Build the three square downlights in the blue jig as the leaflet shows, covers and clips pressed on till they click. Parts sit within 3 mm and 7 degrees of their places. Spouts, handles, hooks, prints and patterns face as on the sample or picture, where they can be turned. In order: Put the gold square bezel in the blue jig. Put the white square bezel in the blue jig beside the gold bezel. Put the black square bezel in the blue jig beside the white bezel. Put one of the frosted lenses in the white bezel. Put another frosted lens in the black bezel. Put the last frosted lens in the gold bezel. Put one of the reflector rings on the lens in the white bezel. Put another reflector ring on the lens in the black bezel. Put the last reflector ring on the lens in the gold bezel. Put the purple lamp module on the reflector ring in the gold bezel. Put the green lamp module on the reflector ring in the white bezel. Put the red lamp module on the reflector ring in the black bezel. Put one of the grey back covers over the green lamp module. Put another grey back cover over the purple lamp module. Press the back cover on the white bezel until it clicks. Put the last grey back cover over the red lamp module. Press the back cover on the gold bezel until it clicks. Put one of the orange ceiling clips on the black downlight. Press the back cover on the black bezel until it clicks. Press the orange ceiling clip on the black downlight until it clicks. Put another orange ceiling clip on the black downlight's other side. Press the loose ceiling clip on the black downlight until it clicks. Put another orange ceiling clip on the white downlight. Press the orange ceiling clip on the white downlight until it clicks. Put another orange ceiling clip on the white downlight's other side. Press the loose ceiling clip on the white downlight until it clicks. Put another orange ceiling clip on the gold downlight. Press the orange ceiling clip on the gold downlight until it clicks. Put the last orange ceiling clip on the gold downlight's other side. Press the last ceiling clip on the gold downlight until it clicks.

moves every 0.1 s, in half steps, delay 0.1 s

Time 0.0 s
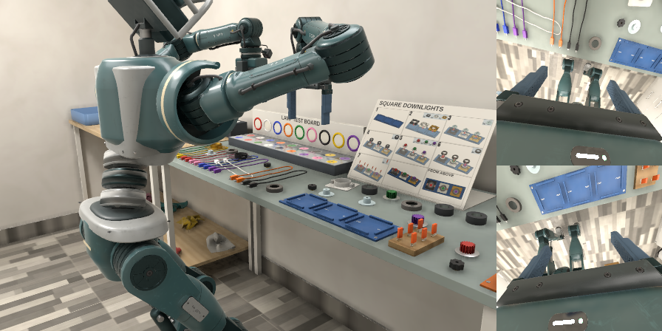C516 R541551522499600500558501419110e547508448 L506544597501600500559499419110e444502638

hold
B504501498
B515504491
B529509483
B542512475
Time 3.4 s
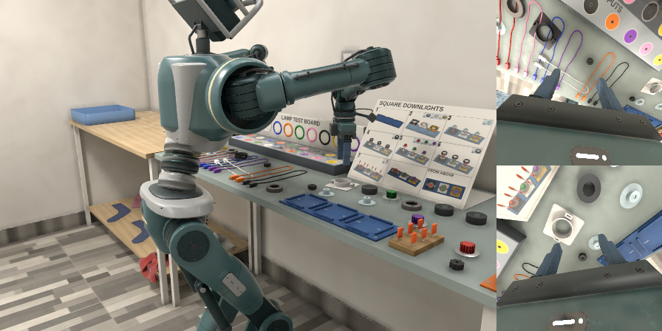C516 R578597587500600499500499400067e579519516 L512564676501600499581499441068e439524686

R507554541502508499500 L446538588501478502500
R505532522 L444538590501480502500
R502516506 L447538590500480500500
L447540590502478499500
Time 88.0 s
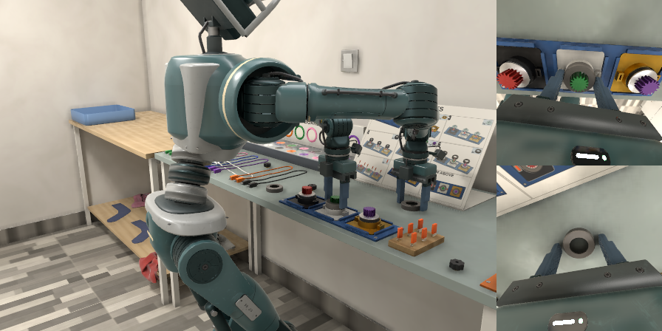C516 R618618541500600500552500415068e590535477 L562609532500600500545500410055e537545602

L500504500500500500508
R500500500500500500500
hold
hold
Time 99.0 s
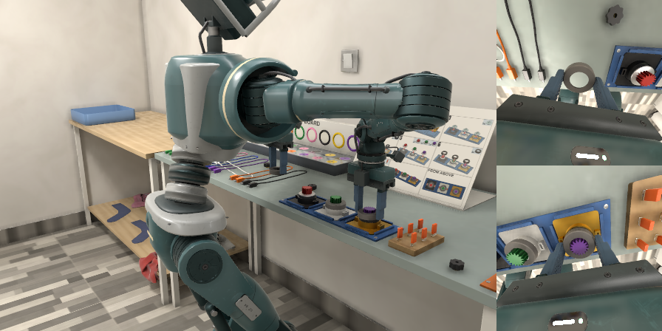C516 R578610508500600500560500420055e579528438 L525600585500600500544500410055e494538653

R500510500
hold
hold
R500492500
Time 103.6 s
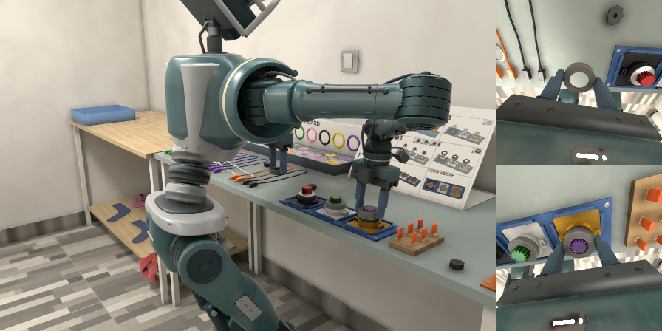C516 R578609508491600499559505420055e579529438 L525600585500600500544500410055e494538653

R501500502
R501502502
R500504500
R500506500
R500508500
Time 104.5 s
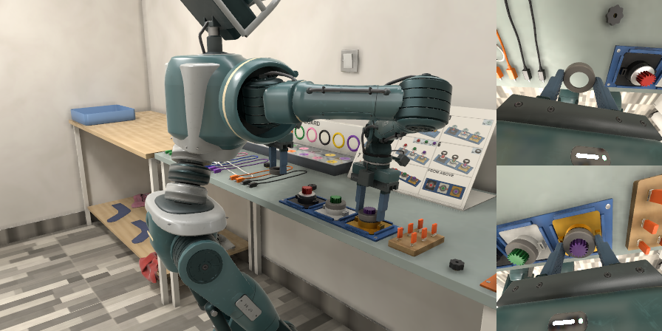C516 R578611508491600499559505420055e579529439 L525600585500600500544500410055e494538653

R500506500e502498506
hold
hold
hold
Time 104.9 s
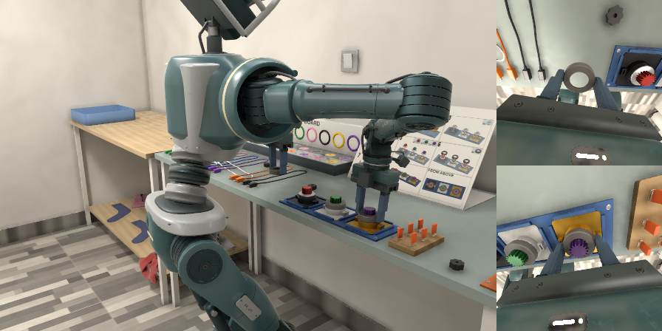C516 R578611508491600499559505420055e579529439 L525600585500600500544500410055e494538653

R500502500500500500510
R500502500500500500508
R500502500
hold
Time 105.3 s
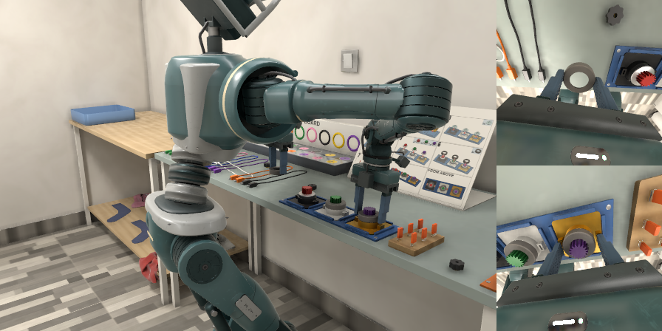C516 R578612508491600499559505420063e579529439 L525600585500600500544500410055e494538653

R500490500 L507496489
R500472500 L520490468
R500470500501500494500 L539486443502500499500
R502486499501500486500 L550484423
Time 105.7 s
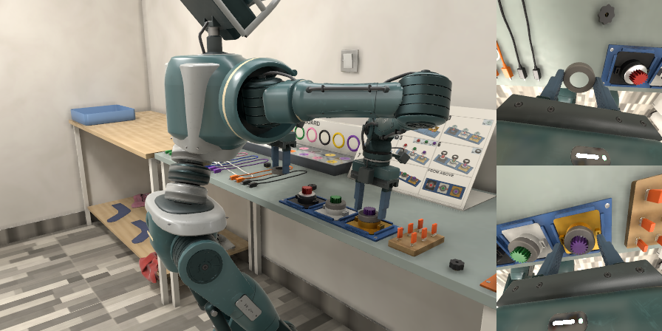C516 R578608509492600500559505420063e579528439 L528598580500600500545500410055e499538651

R502498499500500484500 L556490410
L558500409
R500500500500500497473 L551512420e570504425
R500502500 L538522438
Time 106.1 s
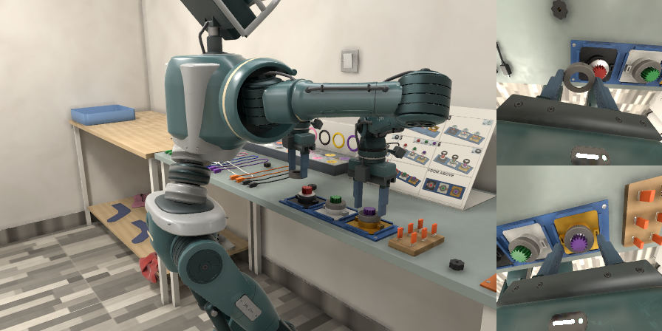C516 R578607508500600500560500420063e578527438 L541597562500600501545501410055e519539636

L524524463
R500504500 L510514484
L503504497
R500504500
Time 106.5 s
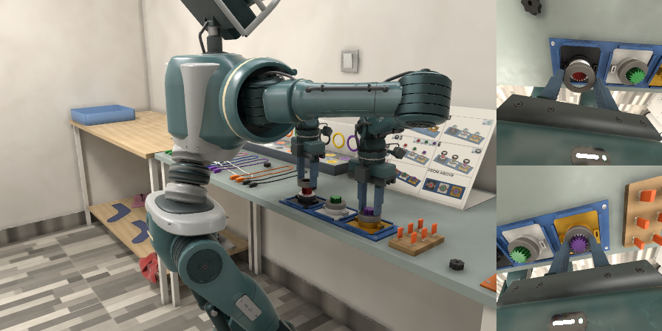C516 R578608508500600500559500420036e578527438 L545601555500600500545500410055e526540627

R500508500
R500516500
R500522500
R500532500
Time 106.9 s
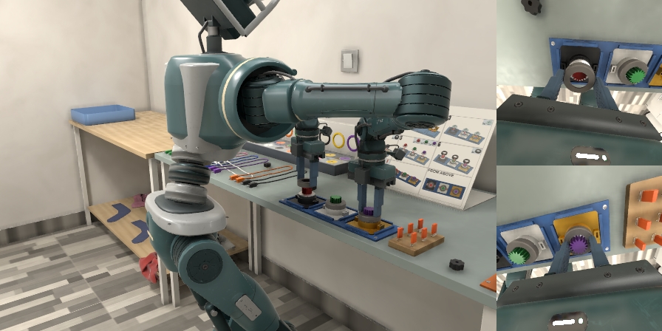C516 R578608508500600500560500420036e578528438 L545601555500600500545500410055e526540627

R500534500
R500536500
R500526500
R500508500
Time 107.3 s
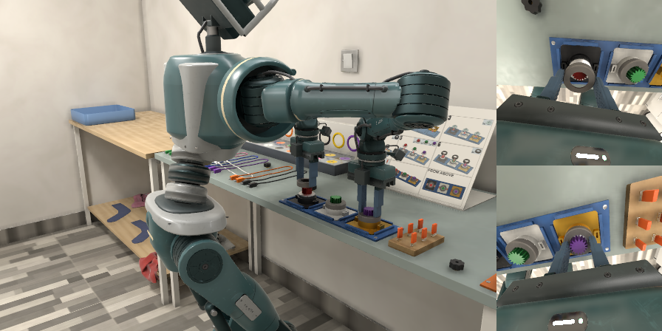C516 R578609508501600500560500420036e579528438 L544601555500600500545500410055e526540627

R500488500
R500470500
R503458495
R511458486
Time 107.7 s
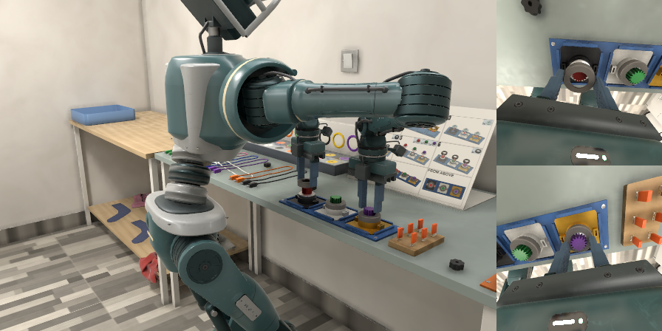C516 R578605508500600500560500420036e578527437 L545601555500600500545500410055e526540628

R529468469
R546484449
R558496435500500500481e461502455
R561508429
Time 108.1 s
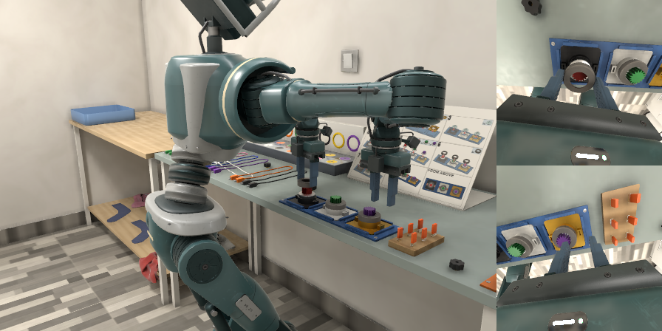C516 R586599500500600500559500420034e573526430 L545601555500600500545500410055e526540627

R555516437
R539522453
R524520473
R511514488500502500500
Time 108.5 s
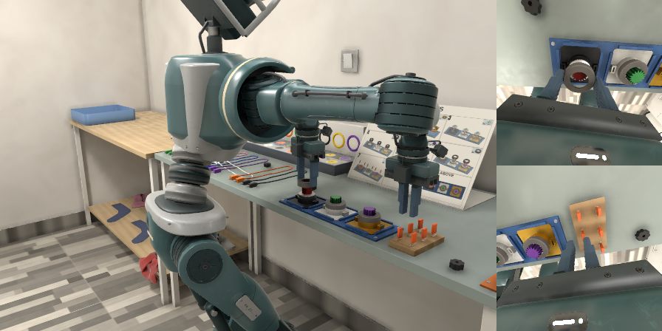C516 R596603488500600500559500420017e566528422 L545601555500600500545500410055e526540627

R503508497
hold
hold
hold
L502504499
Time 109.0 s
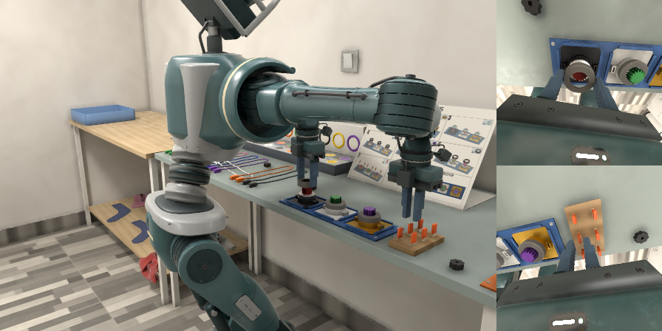C516 R597604487500600500559500419017e566529422 L545601555500600500545500410055e526540627

L502508499
L500516500
L500522500
L500524500
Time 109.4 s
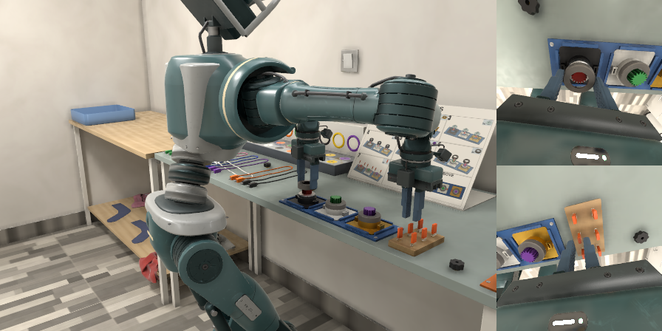C516 R597604487500600500559500419017e566529422 L545603555500600500545500410055e526541627

L500520500
L500510500
L500504500
hold
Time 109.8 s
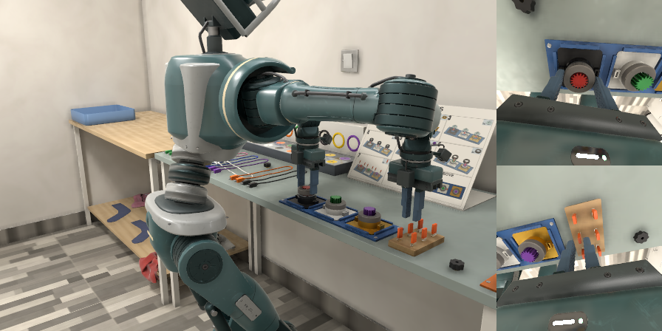C516 R597604487500600500559500419017e566529422 L545607555500600500545500410055e526543627

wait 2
L500502500
hold
L500504500
L500506500
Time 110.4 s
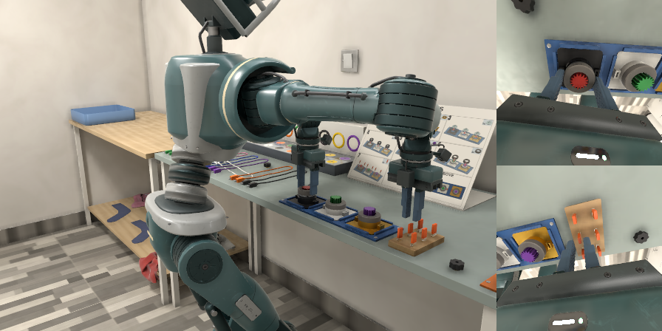C516 R597604487500600500559500419017e566529422 L545607555500600500545500410055e526544627

hold
L500502500
R499508498 L500502500
R496514498 L500504500
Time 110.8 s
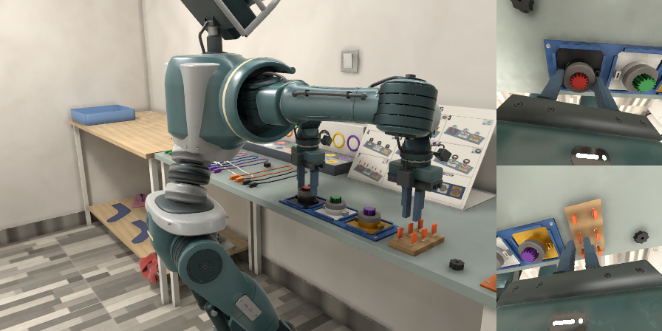C516 R597604487500600500559500419017e566529422 L545608555500600500545500410055e526544627

R497520500 L500506500
R500522500 L500506500
R502518499 L500506500
R500512500 L500506500
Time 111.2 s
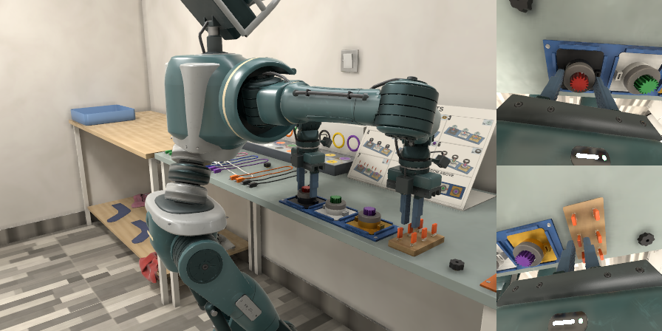C516 R596609487500600500559500419017e566529423 L545609555500600500545500411055e525545627

hold
R500502500
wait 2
R500500500500500500483 L500504500500500500510
L500504500500500500508
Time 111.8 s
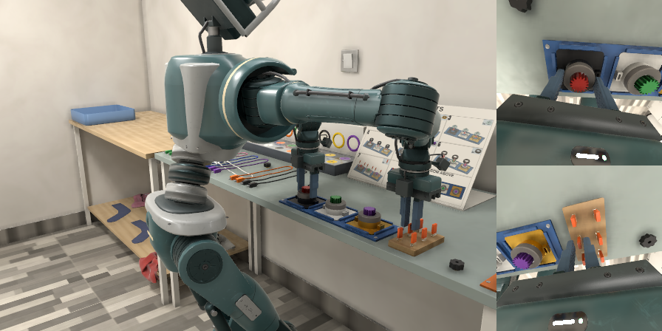C516 R596610487500600500559500419017e566530423 L545609555500600500545500410055e525545627

hold
hold
hold
hold
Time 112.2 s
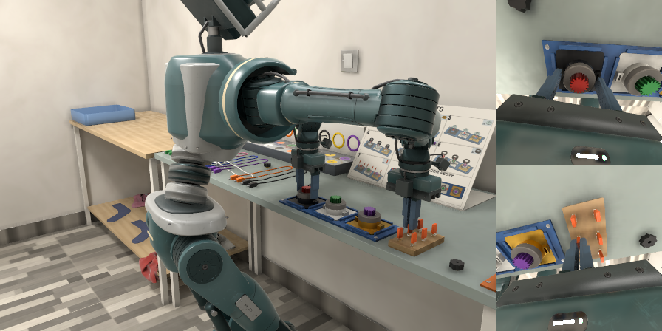C516 R596610487500600500559500419005e566530423 L545610555500600500545500410063e525545627

L500492500
L501478502
L501474502
L500484500
hold
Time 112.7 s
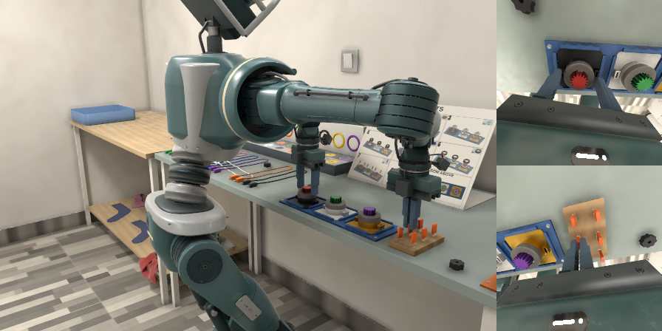C516 R596610487500600500559500419004e566530423 L545606555500600500545500410063e526543627

hold
L500500500500500500473
hold
L500502500
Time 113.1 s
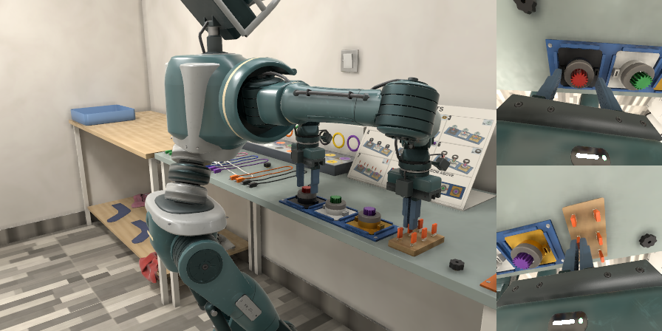C516 R596610487500600500559500419004e566530423 L545606555500600500545500410062e526543627

hold
hold
hold
hold
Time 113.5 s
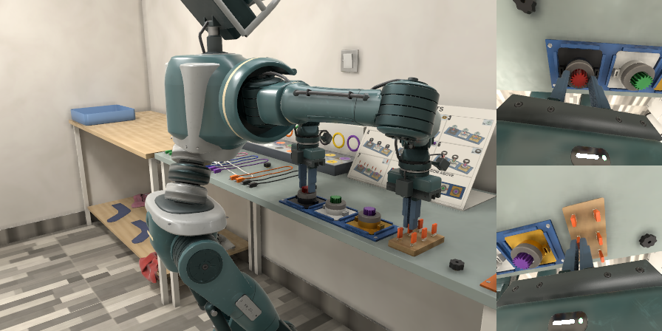C516 R596610487500600500559500419004e566530423 L545606555500600500545500410036e526543627

L500502500
hold
L500504500
L500506500
L500512500
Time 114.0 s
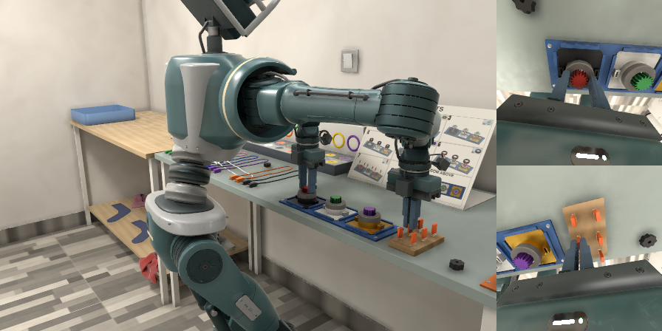C516 R596610487500600500559500419004e566530423 L545606555500600500545500411036e526543627

R500498500 L500520500
R500484500 L498528501
R500468500 L498534501
R500454503 L498536501
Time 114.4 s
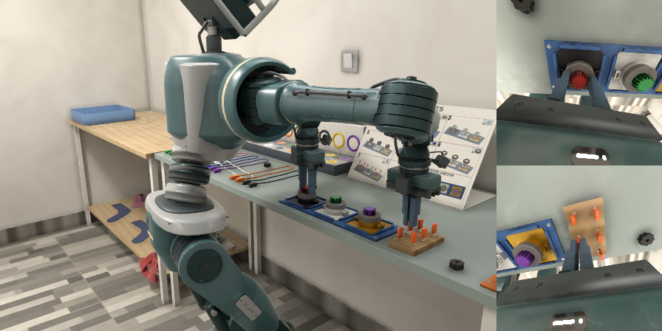C516 R596607487500600500559500419005e566529423 L545607555501600500545500410036e525544627

R498444507498500501500 L498532501
R482440528 L500516500
R462442552e521476522 L500498500
R447456571e535472536 L500480500
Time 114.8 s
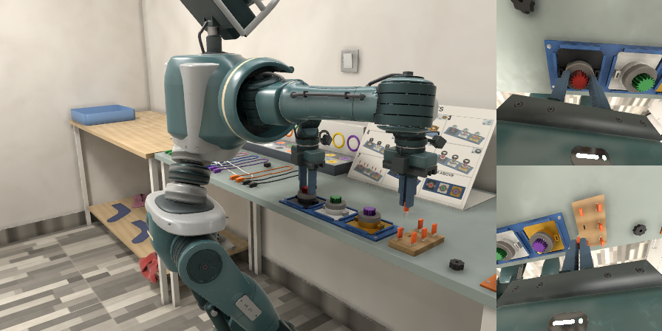C516 R593595491500600500559500419004e565528422 L545607555500600500545500410036e525544627

R439472581e546472553 L500462503500500500534
R435484584e550472565 L500452516
R433490586e551472575 L499452534
R433492586e550474586 L497458562
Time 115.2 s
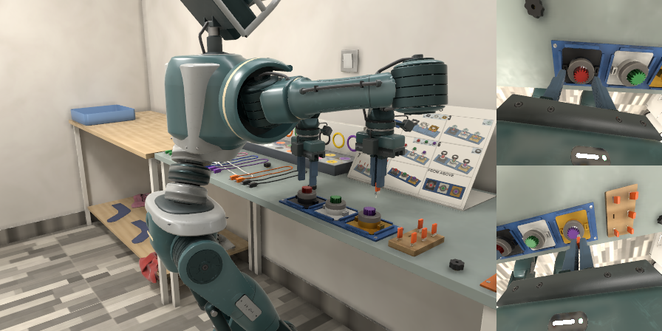C516 R580589508500600499559500419004e575522433 L545599557500600500544500410054e525540629

R434494587 L494462588
R434498587 L495466602
R436502586 L494472603
R436504586 L495478605
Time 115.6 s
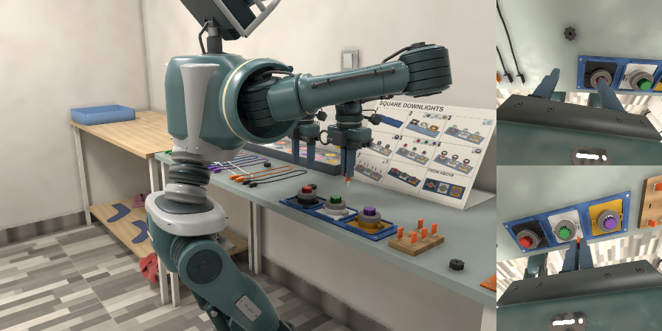C516 R565588527500600499559500419004e585517454 L544591576500600500545500410070e513535642

R435506584e518490620 L495482605
R435510584e508492620 L494488606
R435512584e498500621 L494492603
R435514584e490508617 L497496588
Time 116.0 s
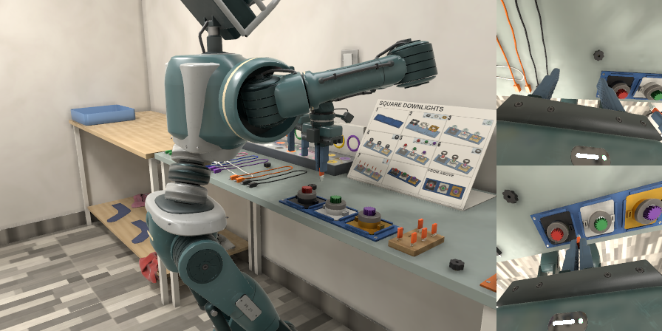C516 R551590545500600499559500419004e588515480 L542588599500600500544500410070e494532654

R438518582e482512610 L498498567
R452530562 L498500535
R470544540 L500500513
R488552517
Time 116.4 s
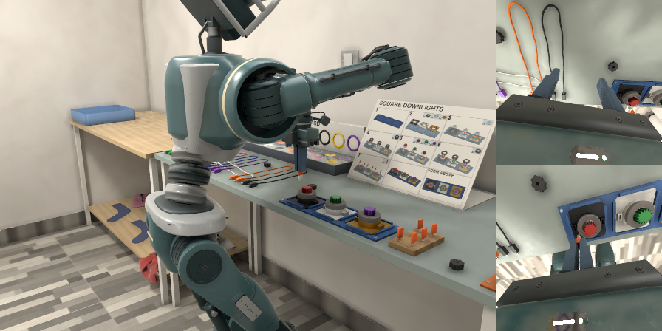C516 R539595560500600499559500419004e585517503 L542587611500600500544500410070e483532657

R497550505
R500532500
hold
R500502500
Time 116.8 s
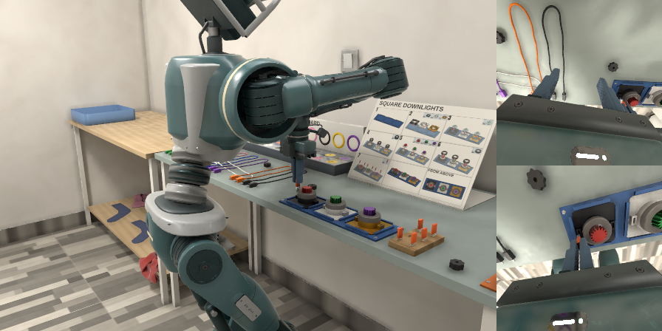C516 R538604562500600500559500419004e584523508 L542587611500600500545500410070e483532657

hold
hold
R503504500
R506510501
R504512502
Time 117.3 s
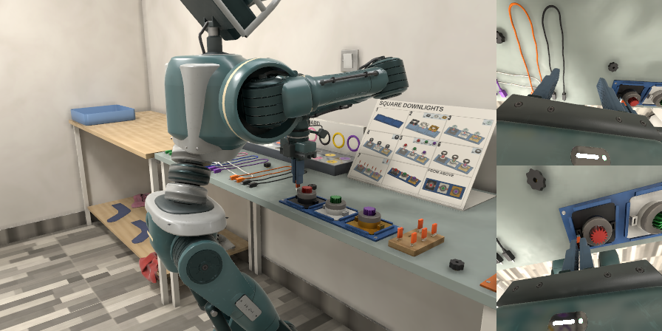C516 R539604562500600500559500419004e584524508 L542587611500600500544500410070e483532657

R501512502
R500514500
R500516500
hold
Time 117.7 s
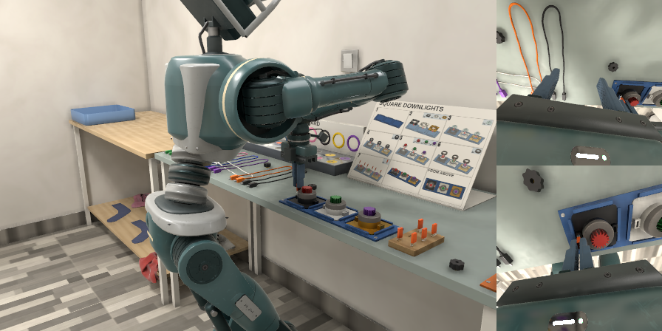C516 R539607562500600500559500419004e584525508 L542587611500600500544500410070e483532657

hold
L500500500
hold
R500504500500500500510
R500504500500500500508
hold
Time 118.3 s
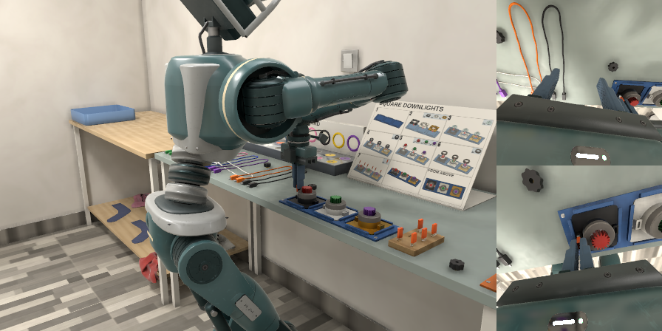C516 R539608562500600500559500419009e584526509 L542587611500600500545500410070e483532657

hold
R500496500
R502484499
R500472500
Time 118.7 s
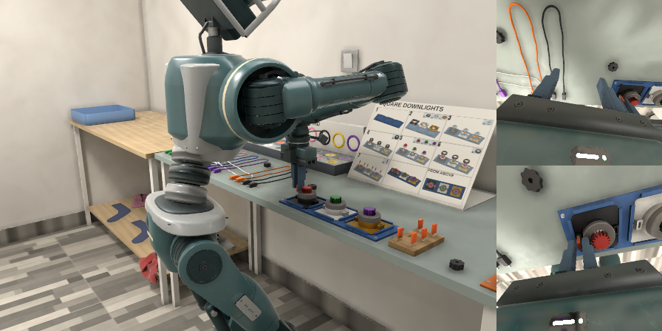C516 R539608562500600500559500419012e584526509 L542587611500600500544500410070e483532657

R494480508
R487494516
R490510513
R497520505
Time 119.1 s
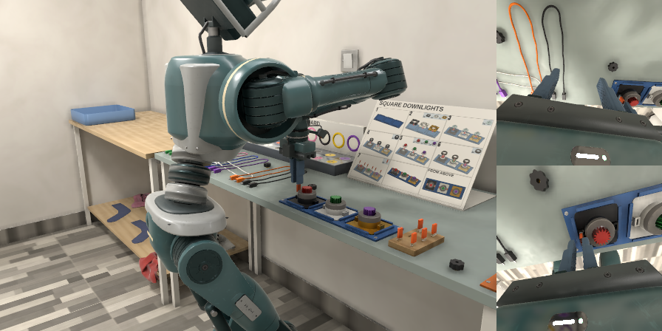C516 R538604564500600500559500419012e584524510 L542587611500600500545500410070e483532657

R500526500
R500534500
hold
R502532499 L501502502498500501500
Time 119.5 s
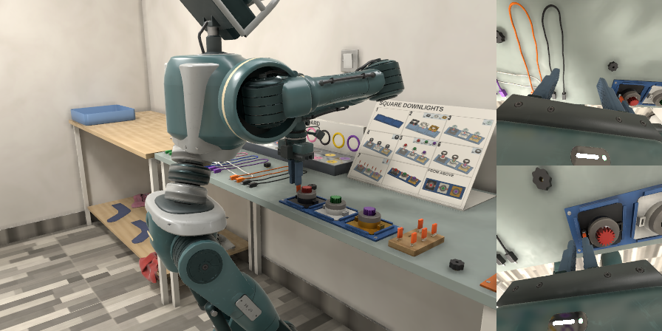C516 R537606564501600500559500419013e583525511 L541587610501600500544500410070e483532657

R502512499
R503490495501500502504
R512472483
R524460463
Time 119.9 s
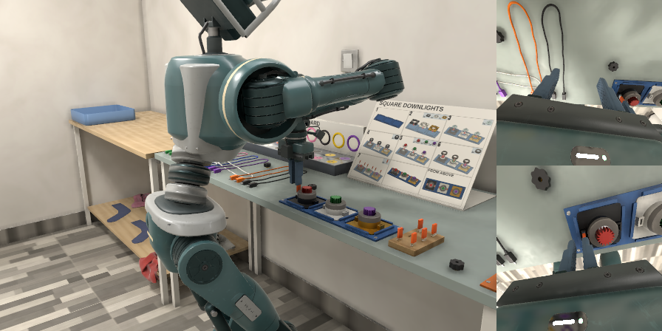C516 R538605564500600499559499419015e583525511 L542588611500600500544500410070e483532657

R539468434e522468420
R553478416
R559484405
R560488402
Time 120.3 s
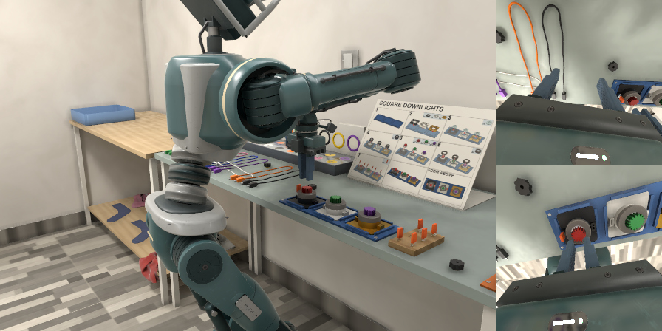C516 R546598552500600500559500419017e588519494 L542587611500600500545500410070e483532657

R560492402
R560494402e485494368
R560496402e472498368
R560500402e461508369
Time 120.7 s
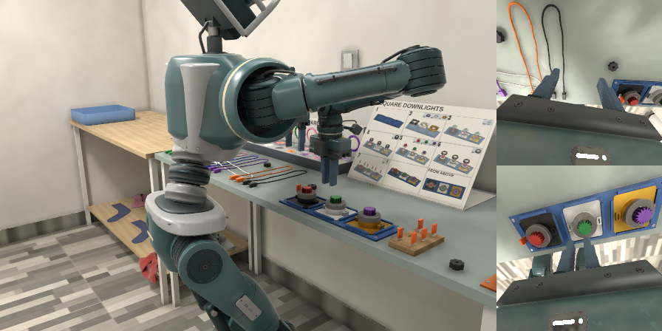C516 R558596531500600501559501419017e588518465 L542587611500600500544500410070e483532657

R562504403e450516373
R561506404e441522380
R560508402e433526392
R558512404e431528409
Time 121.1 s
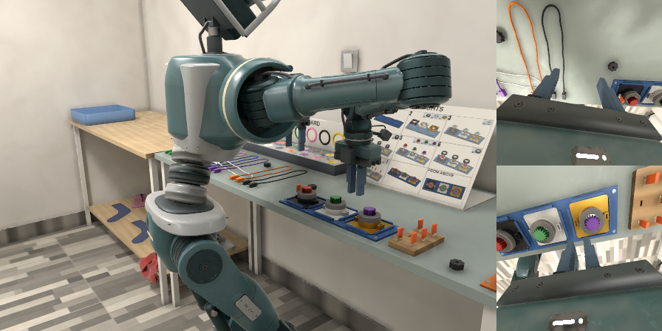C516 R571596510500600501559501419017e577521437 L542587611500600500544500410070e483532657

R561516404
R558520406
R548526422
R536526442
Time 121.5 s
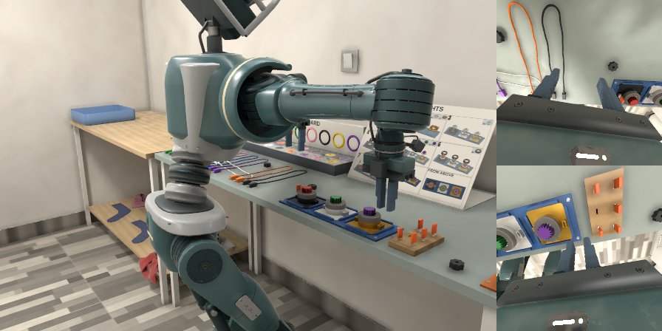C516 R584600489500600501559501419017e562527419 L542587611500600500544500410070e483532657

R520520471
R508510491
R500504500
hold
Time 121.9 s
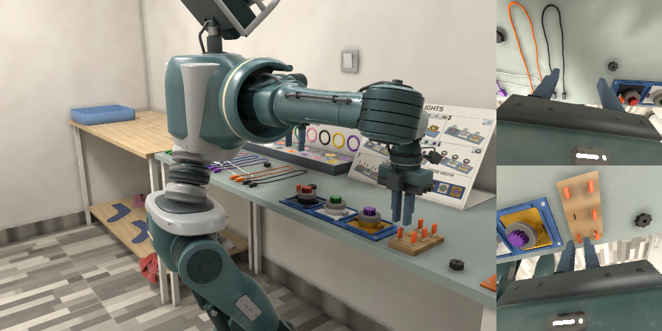C516 R589604481500600500559500419017e558530416 L542587611500600500545500410070e483532657

hold
R501500502
hold
R498506501500502500500
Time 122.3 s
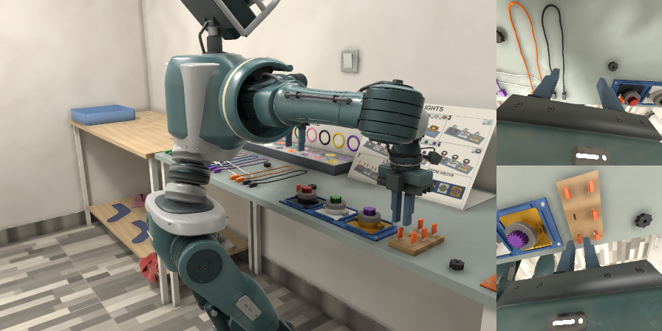C516 R589604482500600500559500419017e558530416 L542587611500600500544500410070e483532657

R497514500
R497520500
R499522498
R500518500
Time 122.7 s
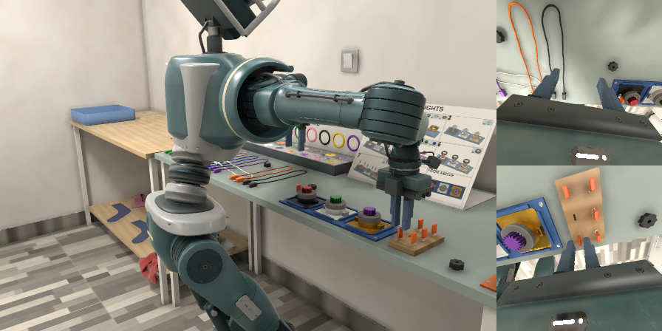C516 R588607482500600500558500419017e559530416 L542587611500600500544500410070e483532657

R500512500
R500506500
hold
hold
